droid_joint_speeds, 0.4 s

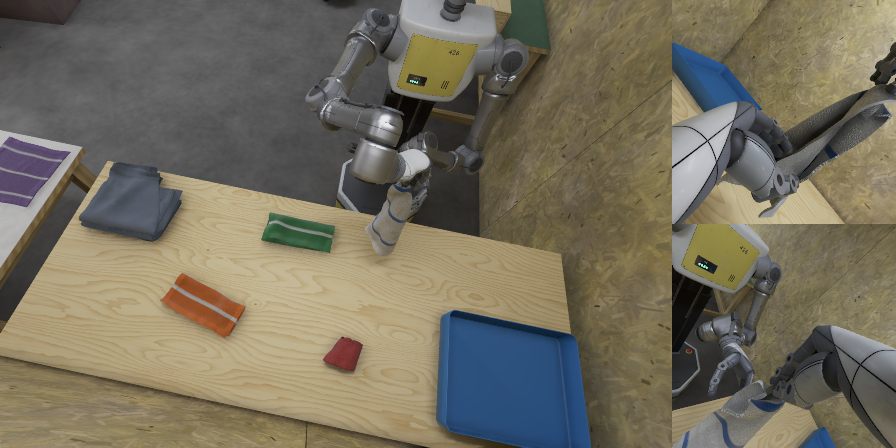R joints 86 34 -29 61 123 -112 -69, 659 -81 473, -6 25 -97, -66 72 23, 0, tips 17 44 135, 26 55 136, 6 56 135, -11 51 131. L joints 24 7 -52 114 -43 -69 141, 602 -62 292, 70 -70 -14, -71 -71 0, 33, tips 15 -26 134, 25 -76 135, 7 -76 135, -11 -76 131. Torso joints 771. Base. Camera 1136 -251 1150, -43 0 -90, -15 99 8

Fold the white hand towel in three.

[0.00, 0.00, 0.00, 0.00, 0.00, 0.00, 0.00, 1.00, 0.000, 0.000, 0.000, 0.000, 0.000, 0.000, 0.000, 0.000, 0.000, 0.000, 0.000, 0.000, 0.08, -0.09, 0.03, -0.19, -0.01, 0.06, 0.05, 0.68, 0.000, 0.000, 0.000, 0.000, 0.000, 0.000, 0.000, 0.000, 0.000, 0.000, 0.000, 0.000, 0.000, 0.000, 0.000, 0.000]
